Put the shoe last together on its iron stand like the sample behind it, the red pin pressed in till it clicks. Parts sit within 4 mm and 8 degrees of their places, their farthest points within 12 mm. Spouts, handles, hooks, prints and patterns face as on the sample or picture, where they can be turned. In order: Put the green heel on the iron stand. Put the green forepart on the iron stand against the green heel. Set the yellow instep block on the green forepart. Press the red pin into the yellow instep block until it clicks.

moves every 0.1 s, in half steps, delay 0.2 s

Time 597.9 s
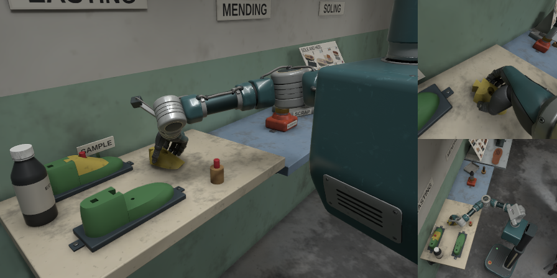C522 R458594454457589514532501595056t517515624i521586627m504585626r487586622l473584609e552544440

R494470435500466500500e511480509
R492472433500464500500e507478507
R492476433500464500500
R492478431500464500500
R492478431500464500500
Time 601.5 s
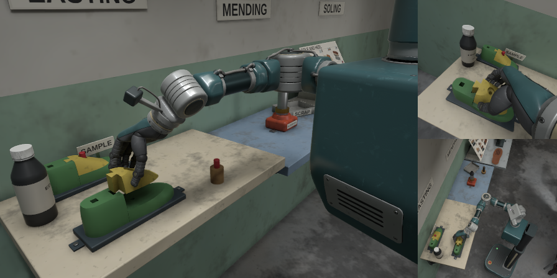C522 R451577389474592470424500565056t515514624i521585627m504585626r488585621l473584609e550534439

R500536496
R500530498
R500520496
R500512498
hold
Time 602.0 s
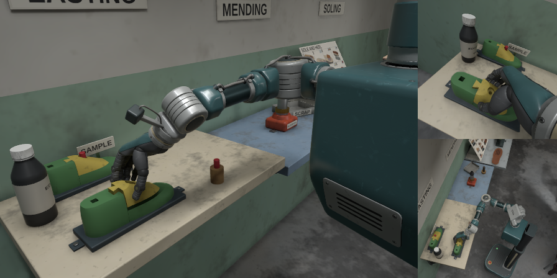C522 R451585389474592470424500565056t515514624i521585627m504585626r488585621l473584609e550538439

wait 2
R502498498t499516498i500497500m501490499r500496500
R502496498t499500500i499500500m500499500r500499500
Rt500499500i500501500m500501500r500501500l500501500
Rt500499500i500502500m500502500r500502500l500502500
Rt500499500i500503501m500502500r500503500
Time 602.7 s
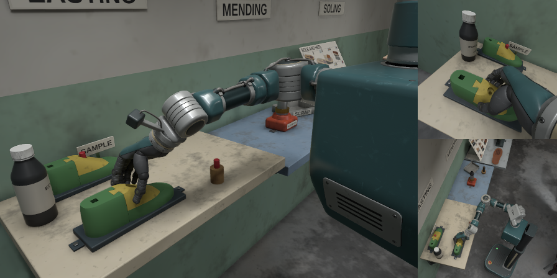C522 R451586389474592470424500565057t515513625i521585627m504585626r487585621l473584609e550539438

Rt500498500i500503501m500503500r500503500l500503500
R500492498t500489500i500508500m500507500r500508500l500506499
R500482498t500483500i500513498m500512500r500511500l500510497
R500464498t500486500i500514497m500509500r500509500l500508497
R500448498i500510497l500506497
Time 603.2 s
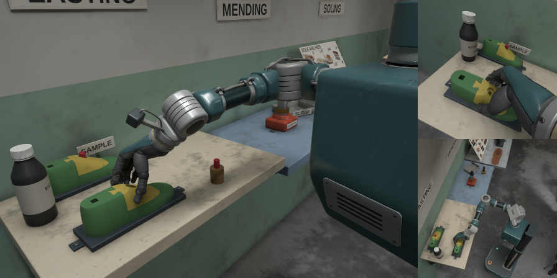C522 R451586389474592470424500565066t515509625i521590628m504590626r487590622l473589609e550539439

R500442498m500501499
R500444498i500501500e498464498
R500456498i501500500
R500468498i500499500
R502486498i500497500
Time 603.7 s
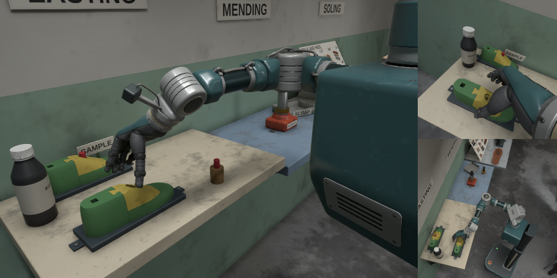C522 R451574389474592470424500565091t515495625i521602625m504599625r487599622l473595607e550532439

Ri500496500
R500500498
hold
hold
Ri499501500m500493500r500499500
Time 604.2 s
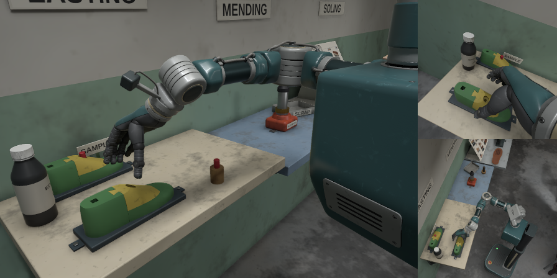C522 R451570389474592470424500565089t515495625i521598625m504599625r487599622l473595607e550530438

Rt500497500i497504500m500476493r500482498l499497501
Rt500495499i495506499m501454474r501452482l503467501
Rt500494498i495505498m502456458r502445458l506446480
Rm502471459r503463451l506451456
Rt500497499r501486466l503477453
Rm501497490r501498487l500496474
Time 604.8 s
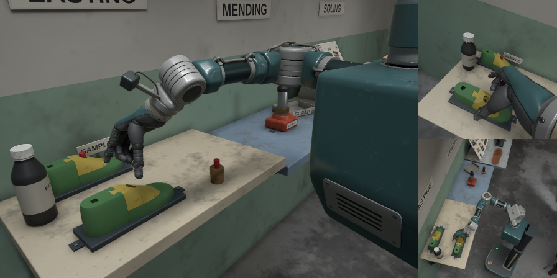C522 R451570389474592470424500565074t515491624i517604624m505554601r488553604l476562608e550530438

Rm500499496l500501492
Rr500500498l501500498
Rr500500498l501500498
Rr500500498
Rr500500498l500500499
Rr500500498
